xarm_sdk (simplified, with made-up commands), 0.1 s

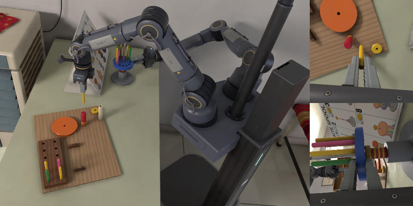R 577 110 110, 18 98 0, 0 0 -100, 14. L 434 497 198, 0 -1 -100, 67 -74 1, 8. Base. Camera -441 1001 1100, 49 -54 -69, -64 -75 14
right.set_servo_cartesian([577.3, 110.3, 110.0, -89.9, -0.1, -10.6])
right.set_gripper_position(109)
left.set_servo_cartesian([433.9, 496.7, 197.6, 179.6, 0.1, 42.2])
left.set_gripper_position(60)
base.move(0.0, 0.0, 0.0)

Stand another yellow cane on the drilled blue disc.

right.set_servo_cartesian([577.2, 110.2, 110.3, -89.7, -0.2, -10.6])
right.set_gripper_position(2)
left.set_servo_cartesian([458.5, 444.9, 207.6, 179.6, 0.2, 38.2])
left.set_gripper_position(0)
